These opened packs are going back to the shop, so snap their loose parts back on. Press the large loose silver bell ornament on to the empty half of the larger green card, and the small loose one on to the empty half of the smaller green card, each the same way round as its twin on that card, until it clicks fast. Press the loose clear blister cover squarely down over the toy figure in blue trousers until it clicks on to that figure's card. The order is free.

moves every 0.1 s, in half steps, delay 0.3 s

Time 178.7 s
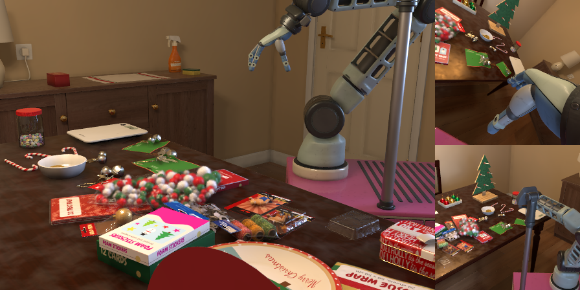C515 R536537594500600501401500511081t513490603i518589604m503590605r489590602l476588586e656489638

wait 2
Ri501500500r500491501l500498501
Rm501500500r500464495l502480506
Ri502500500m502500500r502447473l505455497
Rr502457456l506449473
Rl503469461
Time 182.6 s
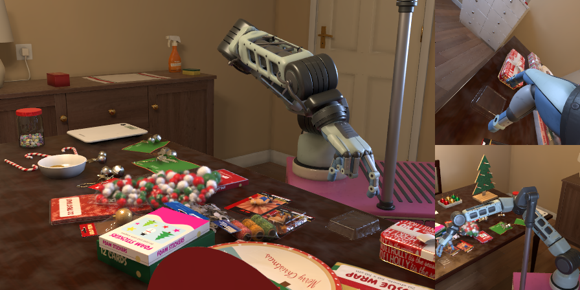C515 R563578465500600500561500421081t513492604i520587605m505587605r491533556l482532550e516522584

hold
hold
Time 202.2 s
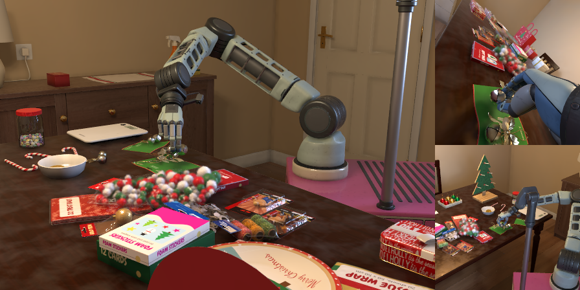C515 R473586560501598481506481402017t512524604i518553605m504554605r491536547l482536543e497520692

R502516499
R502514499
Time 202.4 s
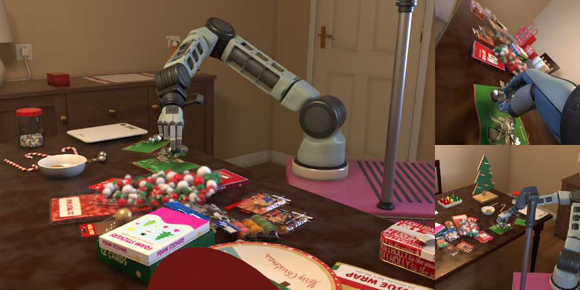C515 R473587560501598481506481402017t512524604i518553605m504554605r491536547l482536543e497520692

R503510500t501530487i500485495
R503506500
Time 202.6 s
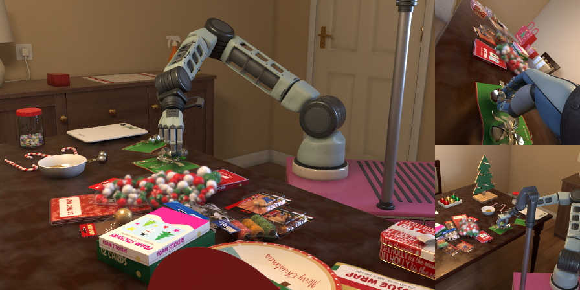C515 R473589560501598481506481402017t512524604i518553605m504554605r491536547l482536543e496521691

R502504499
R502504499t503530486i498487495
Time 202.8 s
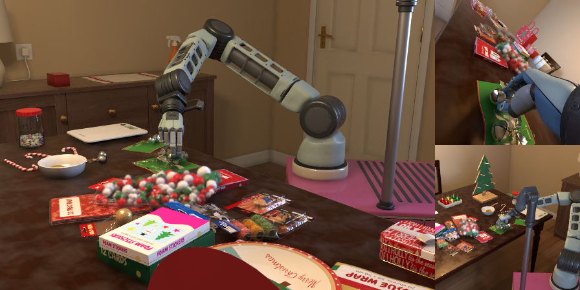C515 R473591560501598481506481402017t512524604i518553605m504554605r491536547l482536543e496521691

R502504499t503527488i498490496m500486494
R502504499t503523491i499492497m500488495
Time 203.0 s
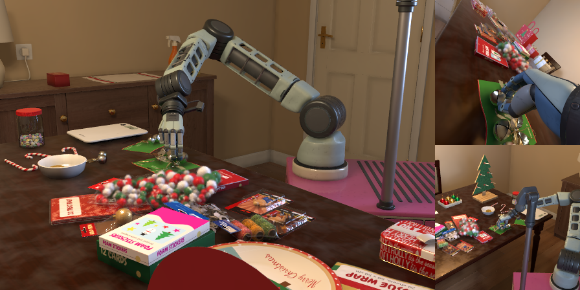C515 R473591560501598481506481402017t510524604i520553605m505554605r491536547l482536543e496521691

R502506499t504527490i499490497m500487495
R503508500t505530488i498489497m499486494
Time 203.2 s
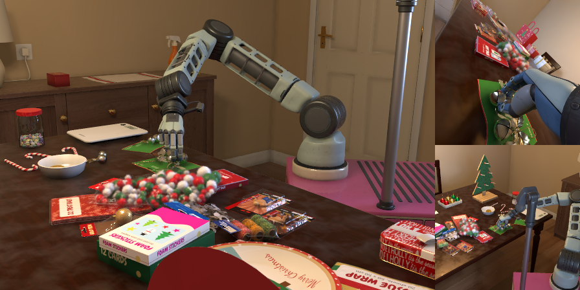C515 R473592560501598481506481402017t510524604i520552605m505554605r491536547l482536543e496522691

R503510500t505531486i498488496m499485493
R503512497
